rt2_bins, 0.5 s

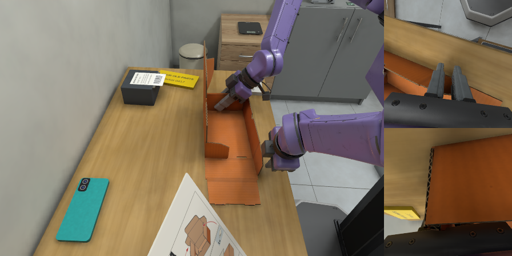R 532 -158 28, 62 3 -78, -16 98 -8, 22. L 375 81 45, 6 -42 -91, -12 90 -42, 18. Base. Camera 514 540 566, 12 -72 -69, -99 -16 0

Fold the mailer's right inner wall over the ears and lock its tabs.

0 128 128 127 128 128 128 196 128 128 128 128 128 128 206 128 128 128
